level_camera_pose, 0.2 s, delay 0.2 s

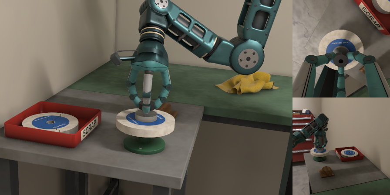R 21 320 932, -1 100 0, 8 0 100, 33, tips 0 -25 152, 22 12 152, -21 12 152. Base. Camera 434, 2 31 95, 100 -6 0
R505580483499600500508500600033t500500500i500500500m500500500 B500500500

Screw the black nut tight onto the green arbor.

R506580483500600500540500592018t500526487i471481481m530481480
